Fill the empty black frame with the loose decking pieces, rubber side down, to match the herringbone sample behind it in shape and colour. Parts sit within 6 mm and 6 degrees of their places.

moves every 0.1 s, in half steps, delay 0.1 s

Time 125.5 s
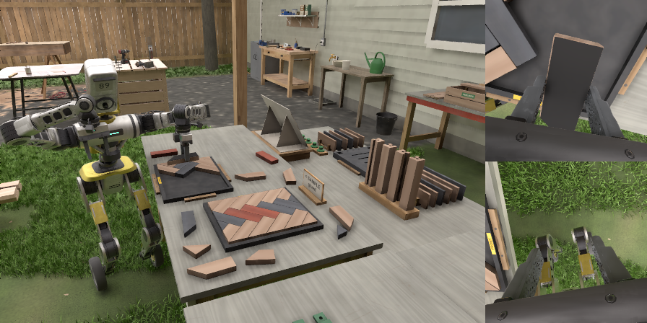C524 R355633561508600500415507448059e284603549 L433651601500600500542500409048e446616669

R562536483500516471500e498518492
R569538481499518467500e499524490
R575538479501518465500e501526489
R578538483502516462500e499528490
R581536484505514457500e497530490
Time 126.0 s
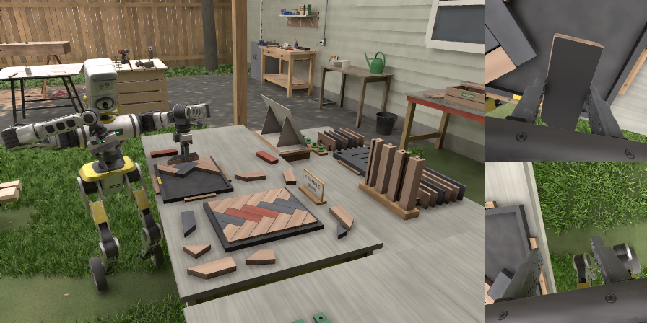C524 R374643556536593496413532461059e285609547 L433651601500600500542500409048e446616669

R580532488506512455500e499534490
R575528494506510453500e495536489
R571524503510506452500e495534491
R564516514512500453500e498536492
R554512522514496455500e498540492
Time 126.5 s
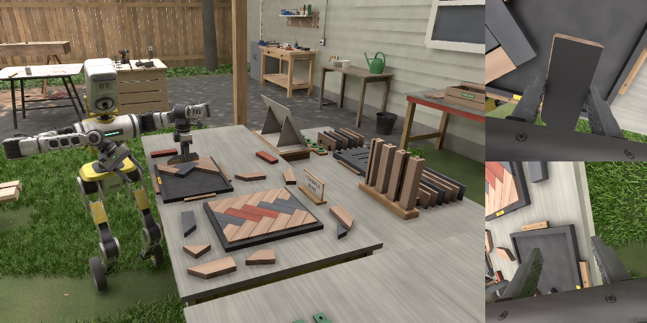C524 R395651555571570498432568472059e285618545 L433651601500600500542500409048e446616669

R544508533516494454500e496540493
R534504540517490456500e496538495
R524502549518486460500e493532496
R512500553521482463500e495532497
R503496555520480467500e495530497
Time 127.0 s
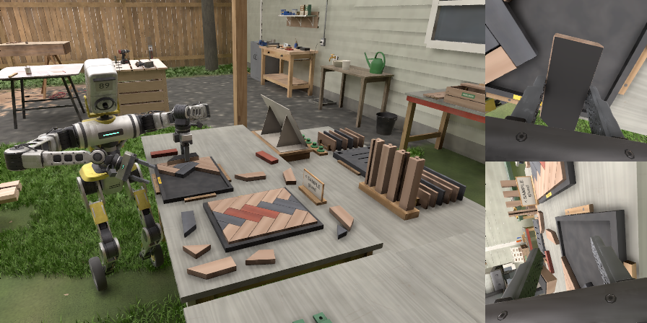C524 R405653566592536514467592480059e284628543 L433651601500600500542500409048e446616669

R495494555519480472500e493528498
R488494555520480476500e498524499
R486496547517482479500
R485496542514484484500
R483494536513486486500
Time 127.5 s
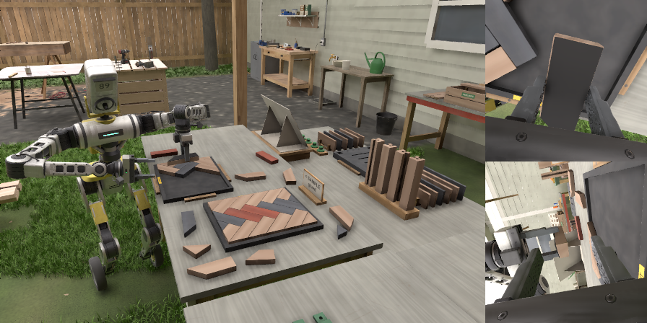C524 R403651580593509535493600494059e283634543 L433651601500600500542500409048e446616669

R487498527509488489500
R492498517507492494500
R496498509e500506500 Le500498500
Re498508501
hold
